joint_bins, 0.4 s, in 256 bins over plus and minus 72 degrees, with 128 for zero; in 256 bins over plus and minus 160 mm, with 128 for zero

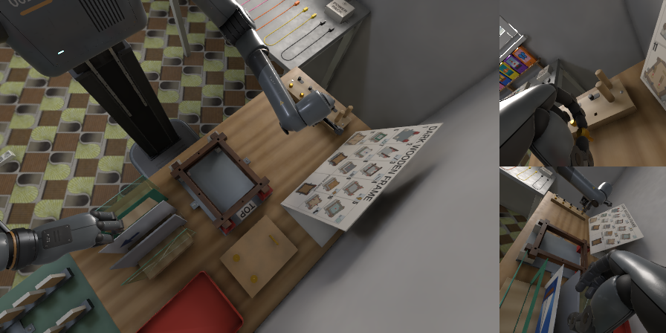R joints 3 66 0 126 93 -75 -35, 455 -258 245, 0 1 -100, 34 94 1, 31, tips 17 23 123, 26 70 125, 6 70 124, -13 40 67. L joints 23 32 -22 76 3 -108 116, 551 432 90, -1 4 -100, 24 -97 -4, 3, tips 17 -32 107, 25 -58 109, 6 -45 64, -13 -42 57. Torso joints 757. Base. Camera 697 -61 805, -23 26 -94, 67 74 4

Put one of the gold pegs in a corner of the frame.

128 128 128 128 128 128 128 80 128 128 128 128 128 128 128 128 128 128 128 128 124 130 114 152 125 135 107 0 128 128 128 128 128 128 128 128 128 128 128 128 128 128 128 128
